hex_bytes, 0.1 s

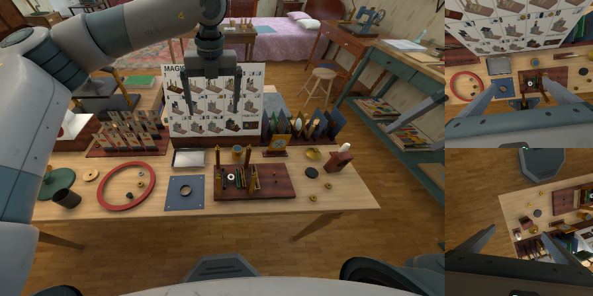R 563 340 329, -17 98 12, -92 -21 32, 128. L -30 314 431, 0 100 0, 100 0 8, 128. Base. Camera 607, 0 76 65, 100 0 0

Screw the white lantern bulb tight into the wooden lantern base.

7D67E286E7D58237FA000800800800800800800000800800800
